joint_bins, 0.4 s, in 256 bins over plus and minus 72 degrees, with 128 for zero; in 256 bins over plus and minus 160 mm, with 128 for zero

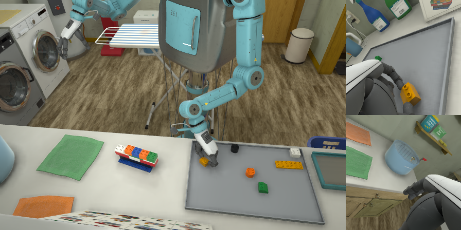R joints 30 45 -18 116 38 -89 30, 476 -308 282, 0 0 -100, 100 0 0, 96, tips 15 -12 123, 21 106 124, 4 106 125. L joints 4 18 -14 90 -18 -96 101, 359 377 12, 0 0 -100, -2 -100 0, 16, tips 17 -25 107, 21 -67 108, 6 -45 63. Torso joints 509. Base. Camera 823 729 794, -48 -56 -68, -73 68 -5

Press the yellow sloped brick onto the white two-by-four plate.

128 128 128 128 128 128 128 255 128 128 128 128 128 128 128 128 128 128 128 128 130 128 126 127 64 127 133 128 127 122 128 128 128 130 128 128 128 128
